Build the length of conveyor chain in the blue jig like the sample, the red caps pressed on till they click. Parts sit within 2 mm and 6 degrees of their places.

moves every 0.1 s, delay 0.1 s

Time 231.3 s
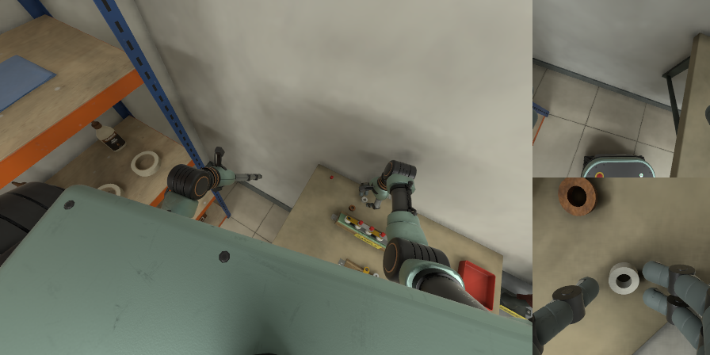C562 R611702328500600500487500599033t500474646i512524647m488525647e582617258 L479648333534578552593480468126t500575645i512426647m488426647e432622230

hold
Ri500501500
Rt500505500i500495500m500495500
Ri500494500m500494500
Rt500505500
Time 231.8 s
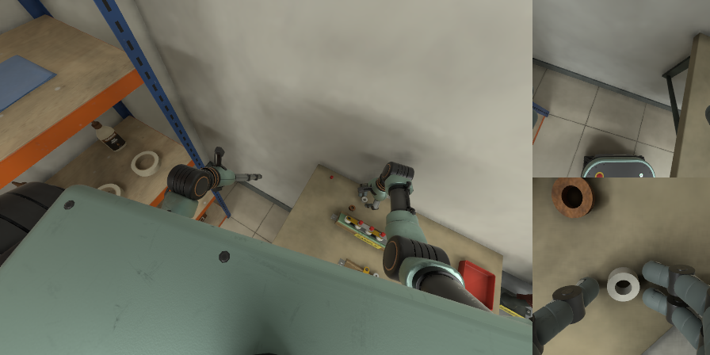C562 R611703328500600501487499599032t500475646i512524647m488524647e582617259 L479648333534578552593480468126t500575645i512426647m488426647e432622230

Rt500505500i500494500m500494500
Rt500505500i500494500m500494500
Rt500505500i500494500m500494500
Rt500501500i500494500m500494500
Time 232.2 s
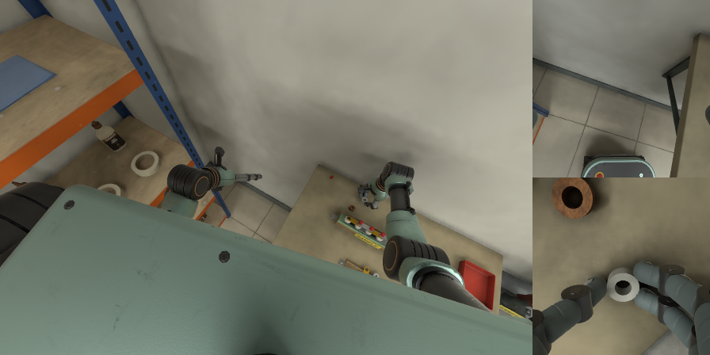C562 R611703328500600501487499599017t500481646i512516647m488516647e582617258 L479648333535578552593480468126t500575645i512426647m488426647e432622230

Rt500503499i500498499m500497499
Rt500506498i500496498m500496498
Rt500509497m500495498
Ri500496498m500495498
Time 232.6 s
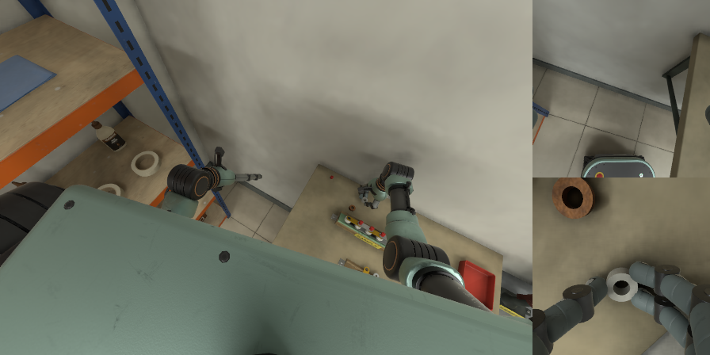C562 R611703328500600500487500599015t500482646i512514647m488515647e582617258 L479648333535578552593480468126t500575645i512426647m488426647e433622230

Ri500495498
Rm500494498
hold
hold
R500491499
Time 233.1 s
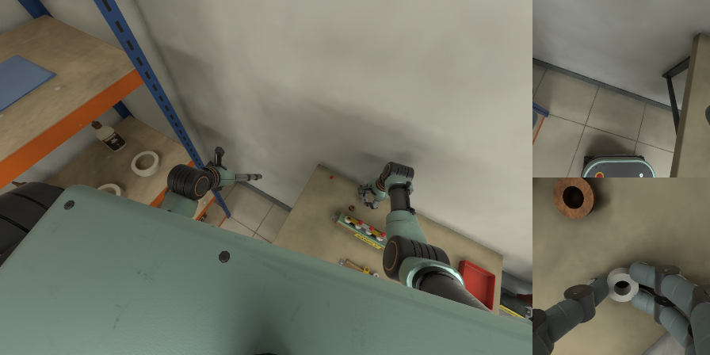C562 R611703328500600500487500599015t500482646i512514647m488515647e582617259 L479648333535578552593480468126t500575645i512426647m488426647e433622230

R500482498
R500472491
R499464481
R498459473
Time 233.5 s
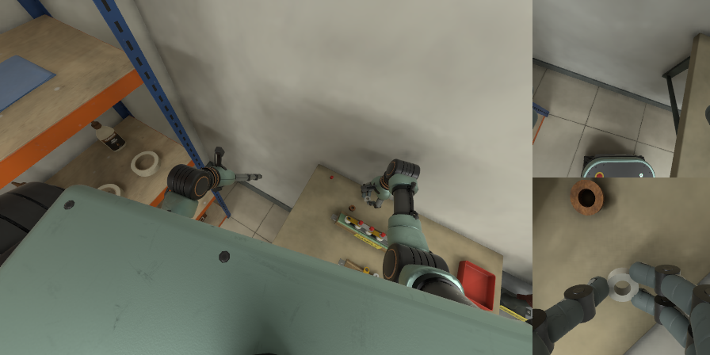C562 R611693324500600501487499599015t500483646i512514647m488515647e582620251 L479648332535578552593480468126t500575645i512426647m488426647e432622229

R499456471
R498460470
R499466469
R498480472
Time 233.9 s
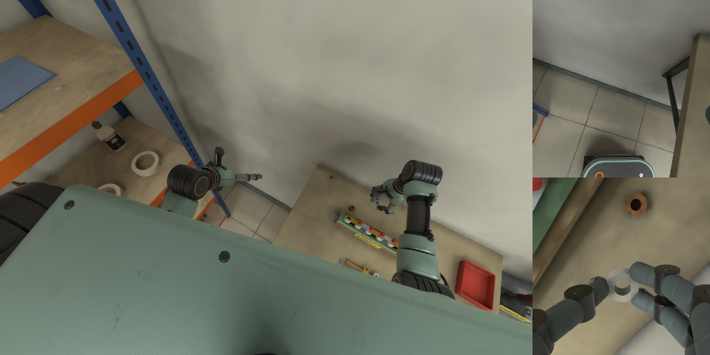C562 R610677313500600501487499599015t500483646i512514647m488515647e584624237 L479648333535578552593480468126t500575645i512426647m488426647e432622230

R499491478
R499498486
hold
hold
